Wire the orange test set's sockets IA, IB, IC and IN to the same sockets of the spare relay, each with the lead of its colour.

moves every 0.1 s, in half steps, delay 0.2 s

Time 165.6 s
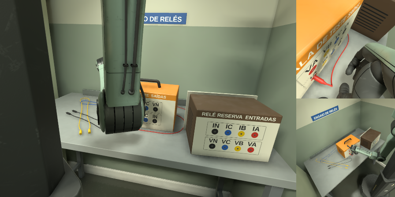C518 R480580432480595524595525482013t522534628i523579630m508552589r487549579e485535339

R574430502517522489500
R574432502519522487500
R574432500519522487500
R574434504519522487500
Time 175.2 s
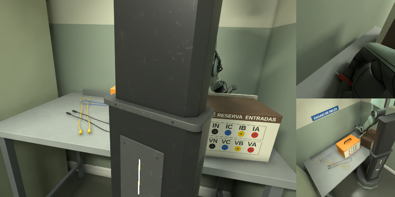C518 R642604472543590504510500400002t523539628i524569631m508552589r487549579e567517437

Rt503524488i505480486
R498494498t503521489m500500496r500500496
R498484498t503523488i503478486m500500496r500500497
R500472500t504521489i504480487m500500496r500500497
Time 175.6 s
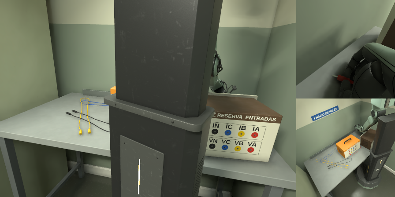C518 R642605472542590504510500400000t522542627i527566629m508552586r487549576e567517437

R496464502t503517492i503483491m500500496r500501497
R479454517498494502500t502513494i502487493m500500496r500501497
R458448535496486504500t502511495i501490495m500500496r500501497
R442442542498482504500t503514492i501488492m500500497r500501497
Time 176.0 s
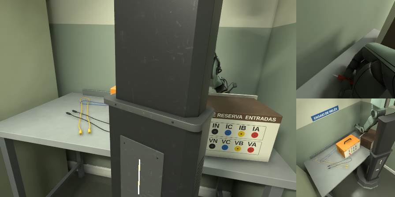C518 R641599472542591504510500400000t522543628i526565630m508553581r487549572e565520434

R435436544498480504500t504517490i500486490m500501497r500501497
R430434542498478502500t504519489i504483489r500501498
R428436540500476502500t504521487i504481487m500501499r500501498
R424438539502474500500t504524486i504479485r500501499
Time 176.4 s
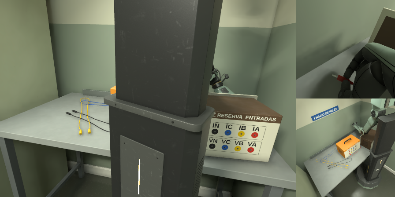C518 R630586481539592508522499402000t522542628i525565630m508553577r487550569e557524431

R420442537502472498500
R414448533502468496500t505523486
R410452529504464494500
R407456524504462492500
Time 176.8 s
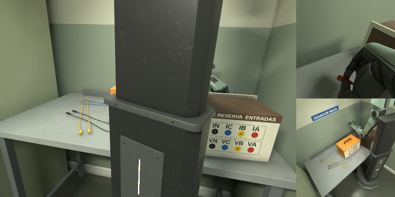C518 R613573490536592516541499409000t522542628i525565630m508554576r486552567e547528426

R405460518502462492500
R405460512500462494500
R404460508500460496500
R404460506500460496500
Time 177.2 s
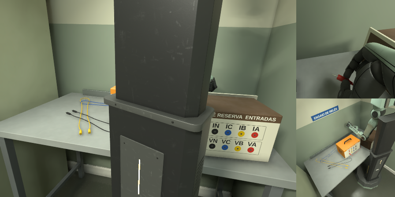C518 R590561496535589529567498426000t523543628i525565630m508554576r486552567e536532416

R404458500498458496500
R407458486498456500500
R414460473498456502500
R430466462498458504500
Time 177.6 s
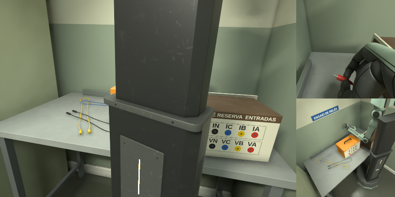C518 R571553497529588537584495446000t523543628i525565630m508554576r486552567e532534408

R445474457500462506500
R462484462500472506500
R474490471500480506500
R487496485500488504500t504522487i504481487
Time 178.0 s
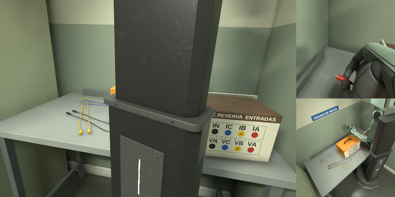C518 R554545489513589543597497477000t523543628i525565630m508554576r486552567e533536392

R496500496t504518490i503484490m500501498r500501499
Rt503514492i502488492r500501498
Rt503510495i502491495r500501499
hold
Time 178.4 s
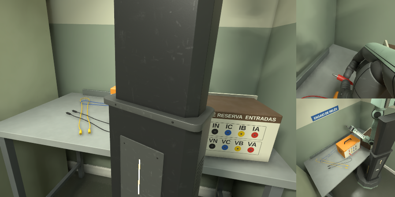C518 R551544486508589544599499484000t523543628i525565630m508554575r486552567e534536388

Ri499490494m500500501r500500501
B498500499
B493500496
B487500490
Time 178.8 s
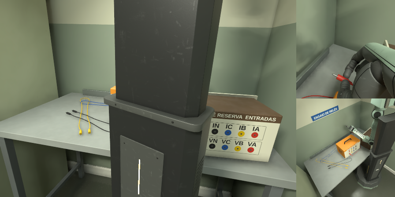C518 R551544486508589544599499484000t523542628i526565631m508555574r486553566e534536389

B479500485
B472501480
B465501475
B460501472
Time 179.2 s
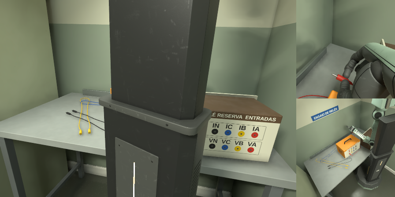C518 R551544481509590543598499482000t523542628i527565631m508555575r486553566e531536384

R500498498 B454501470
B450502466
B446502462
B442502461
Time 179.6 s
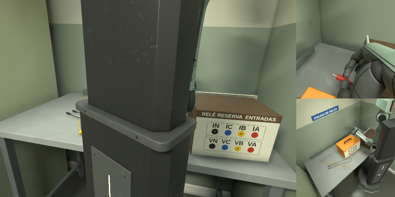C518 R549544464512590543596499474000t524542628i527565631m508555575r486553566e521536369

B439502460
B438503459
B437503458
B437503459
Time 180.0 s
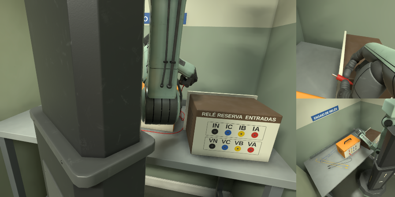C518 R545544440517589541593499462000t524542628i527565631m508555575r486553566e505536349

Rt503511494i500490494m500499501r500499501 B438502460
B440502461
B443502461
B446502463
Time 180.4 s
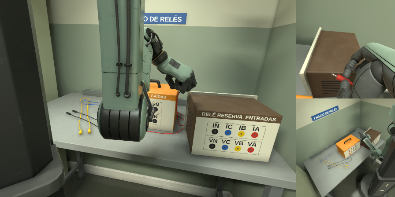C518 R536544415523589539587499450000t524542628i527565631m508554575r486552567e485536330

B450502467
B454502470
B460501474
B466501478
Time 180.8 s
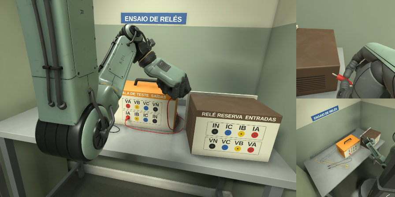C518 R526544394527589536581499441000t524542628i526565631m508554576r487552567e466536316

B473501482
R502502504 B479501486
B486501492
B494501496
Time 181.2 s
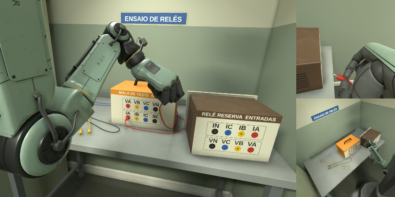C518 R518544381530589534576499435000t524542628i526565631m508554576r487552567e453536307

hold
hold
B500500500
hold
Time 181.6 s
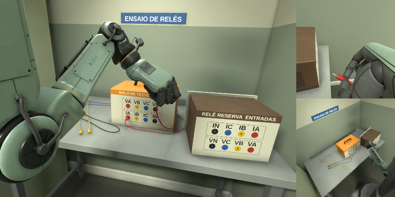C518 R516544379530589533575499434000t524542628i526565631m508554576r487552567e449536306

hold
hold
hold
hold
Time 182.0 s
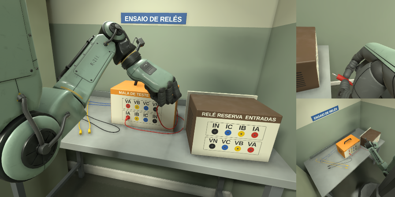C518 R516544379530589533575499434000t524542628i526565631m508554576r487552567e449536306

hold
hold
hold
hold
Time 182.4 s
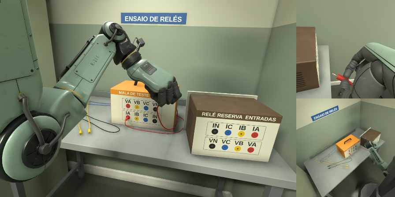C518 R516544379530589533575499434000t524542628i526565631m508554576r487552567e449536306

hold
hold
hold
hold
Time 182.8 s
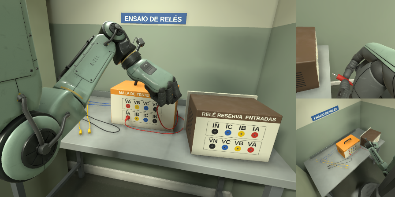C518 R516544379530589533575499434000t524542628i526565631m508554576r487552567e449536306

hold
R524504501498498504500
R550510499495494510500
R572516498493490514500t502512494i501489493
R586522495493486516500t503515492i502486491
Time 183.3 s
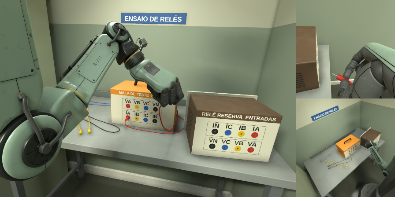C518 R519545379528591532576500435000t525542628i526566631m508554576r487552567e450536307

R594526490495484514500t503518490i504484489
R593530484497484512500t503520488i504482487
R591534483499482510500t503523486i504480485
R591536483501480510500t503524486i505479485
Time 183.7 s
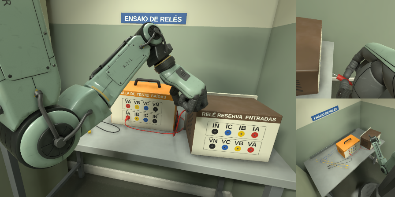C518 R537550378513594530582507443000t525542628i525566631m508554576r487552567e455536313

R591536483500480508500i505479484
R591536481502482506500
R591540481502482506500
R589540481502480506500
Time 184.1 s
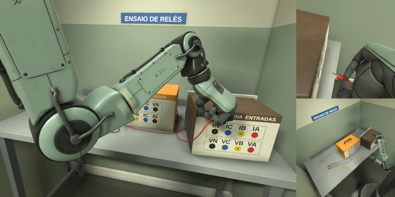C518 R559559373499595532589515458000t525543628i525566631m508554576r487552567e466534317

R589540479504480506500
R589540479504480506500
R589542479504480506500
R589540479504480504500
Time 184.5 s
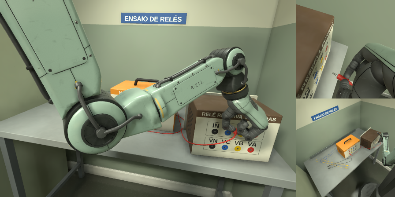C518 R578568369488594533594522473000t525543628i525566631m508554576r487552567e479530319

R579536479504482504500
R565530484504486502500
R546518501502492500500
R531508520
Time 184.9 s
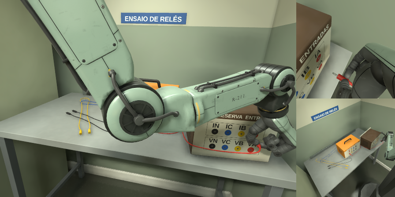C518 R594576365480592534595526485000t525543628i525566631m508554576r487552567e492526319

R520504529
R514502527
R509500515t503522487i505480485
Rt502518489i504483488m500501499r500501499
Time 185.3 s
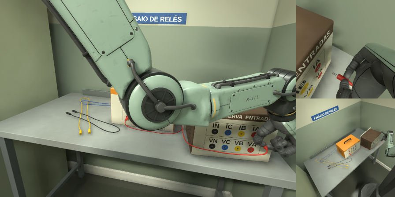C518 R600578368479592534596527488000t525543628i525566631m508554576r487552567e500521321

R500500500t501514492i503487491m500501498r500501498
Rt501510495i502491494
hold
Ri502490494m500500501r500500501
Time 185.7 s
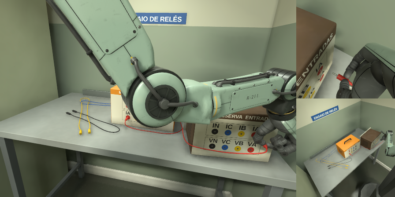C518 R601578370479592534596526487000t525542628i525566631m508555574r486552566e501520323

hold
hold
hold
hold
hold
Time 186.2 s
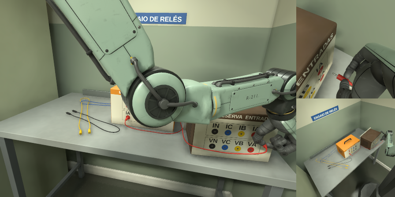C518 R601578370480592534596526487000t525542628i525566631m508555575r486553567e501520323

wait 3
R498496500496494500500
R498494502490490501500
R498494504488488501500
R498496502488490501500
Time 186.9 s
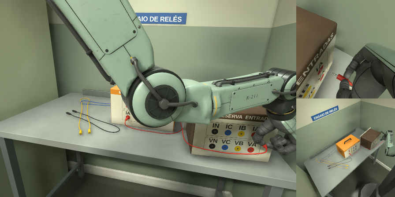C518 R601578370479592533596526489000t525542628i525566631m508555575r486553567e501520323

R500498502492494500500
hold
hold
hold
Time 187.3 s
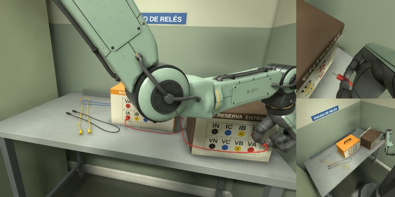C518 R600577370477594524596526493000t525542628i525566631m508555575r486553567e503518325

hold
R500500502
R501500518502500500500
R502500534t500510495r500499501
R502498530
R501498520
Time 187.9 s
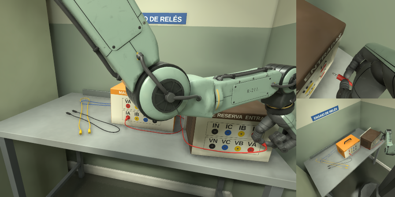C518 R601577372476594524596526494000t525542628i525566631m508555575r486552567e504517326

R501500512
R500500508
R500500506
R500500506
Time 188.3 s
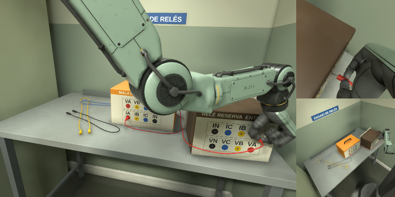C518 R601577377476594524596526494000t524542628i525566631m508555575r486552568e505516328

R500500506
Rt501512493i503487492
Rt500511494i502489493
Rt501514493i503486491
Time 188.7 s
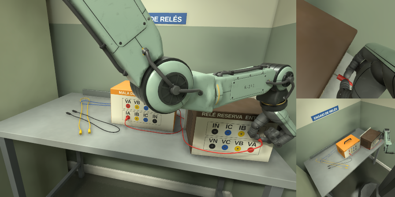C518 R601577378476594524596526493000t524542628i525566631m508555575r486552568e505516328

Rt501517490i504483488
R500500508t502520488i505481486
R501500514t502522487i505479485
R501500516t502523486i505478484
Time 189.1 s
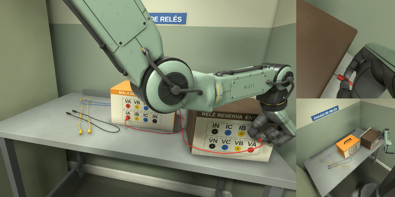C518 R601577378476594524596526493000t524542628i525566631m508555575r486552568e506516329

R501500518
R501498520502498500500
R501500520
R501500516
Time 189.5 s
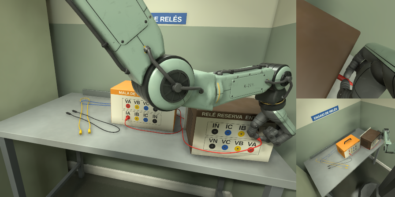C518 R601577380476594524596526493000t523543628i525566631m508555575r486552568e506515330

R501498516
hold
hold
R501498520
